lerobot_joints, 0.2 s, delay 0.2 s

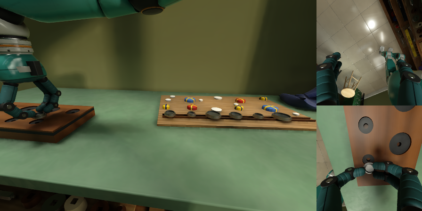R joints 108 28 -79 57 91 -84 101, 605 -18 56, 0 0 -100, 66 -75 0, 14, tips 0 -17 130, 12 15 131, -12 15 131. L joints -43 96 101 119 -61 115 -48, 272 425 312, -1 1 -100, 12 -99 -1, 126, tips 0 75 145, 12 -74 147, -12 -74 147. Torso joints 411. Base. Head -40 21. Camera 171 -60 199, 71 -60 -36, -64 -77 0
{"right_j1.pos": 108.4, "right_j2.pos": 27.9, "right_j3.pos": -78.9, "right_j4.pos": 57.0, "right_j5.pos": 91.1, "right_j6.pos": -84.5, "right_j7.pos": 100.8, "right_grip.pos": 11, "right_thumb_x.pos": 0.0, "right_thumb_y.pos": -16.5, "right_thumb_z.pos": 129.5, "right_index_x.pos": 11.5, "right_index_y.pos": 14.8, "right_index_z.pos": 130.7, "right_middle_x.pos": -11.5, "right_middle_y.pos": 14.9, "right_middle_z.pos": 131.0, "left_j1.pos": -42.9, "left_j2.pos": 95.8, "left_j3.pos": 100.7, "left_j4.pos": 118.9, "left_j5.pos": -60.6, "left_j6.pos": 115.1, "left_j7.pos": -47.9, "left_grip.pos": 100, "left_thumb_x.pos": 0.0, "left_thumb_y.pos": 75.1, "left_thumb_z.pos": 145.4, "left_index_x.pos": 11.5, "left_index_y.pos": -74.1, "left_index_z.pos": 146.5, "left_middle_x.pos": -11.5, "left_middle_y.pos": -74.1, "left_middle_z.pos": 146.5, "t1.pos": 410.9, "forward.pos": 0.0, "left.pos": 0.0, "turn_left.pos": 0.0, "pan.pos": -40.0, "tilt.pos": 21.1}

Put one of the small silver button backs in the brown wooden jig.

{"right_j1.pos": 108.1, "right_j2.pos": 24.5, "right_j3.pos": -79.0, "right_j4.pos": 51.7, "right_j5.pos": 90.4, "right_j6.pos": -83.6, "right_j7.pos": 98.7, "right_grip.pos": 0, "right_thumb_x.pos": 0.0, "right_thumb_y.pos": -11.6, "right_thumb_z.pos": 127.4, "right_index_x.pos": 11.5, "right_index_y.pos": 10.3, "right_index_z.pos": 128.7, "right_middle_x.pos": -11.5, "right_middle_y.pos": 10.5, "right_middle_z.pos": 129.0, "left_j1.pos": -42.9, "left_j2.pos": 95.8, "left_j3.pos": 100.7, "left_j4.pos": 118.9, "left_j5.pos": -60.6, "left_j6.pos": 115.1, "left_j7.pos": -48.0, "left_grip.pos": 100, "left_thumb_x.pos": 0.0, "left_thumb_y.pos": 75.1, "left_thumb_z.pos": 145.4, "left_index_x.pos": 11.5, "left_index_y.pos": -74.1, "left_index_z.pos": 146.5, "left_middle_x.pos": -11.5, "left_middle_y.pos": -74.1, "left_middle_z.pos": 146.5, "t1.pos": 410.9, "forward.pos": 0.0, "left.pos": 0.1, "turn_left.pos": 0.0, "pan.pos": -40.0, "tilt.pos": 21.1}
